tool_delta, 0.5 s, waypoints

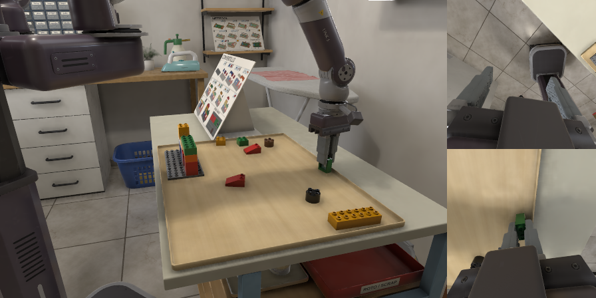R 264 318 727, -1 100 0, 89 1 45, 15. L -410 50 1130, 0 100 -1, 68 0 -73, 94. Base. Camera 362, -1 37 93, 100 2 0

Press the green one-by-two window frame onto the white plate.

R561434454500500505491 L500500500 B500500500
